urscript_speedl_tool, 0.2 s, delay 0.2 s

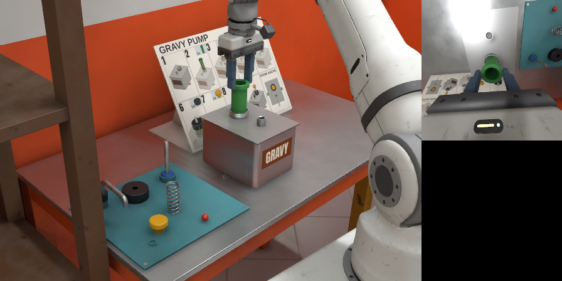R 74 497 1237, 0 100 0, -72 0 -69, 48. Base. Camera 1480, 0 47 88, 100 -1 0

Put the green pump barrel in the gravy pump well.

speedl(in_tool([-0.001, 0.001, 0.109, 0.00, 0.00, 0.00]), a=5)
rq_move(155)
set_base([0.000, 0.000, 0.00])
